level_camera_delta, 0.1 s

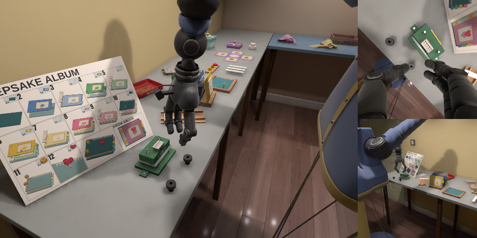R 5 393 542, -9 100 2, -39 -6 92, 36, tips 0 -31 176, 15 27 178, -15 28 178. Base. Camera 509, 1 54 84, 100 -1 0

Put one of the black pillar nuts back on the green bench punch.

R519505496501480496491t500506499i500495499m500494499 B500500500
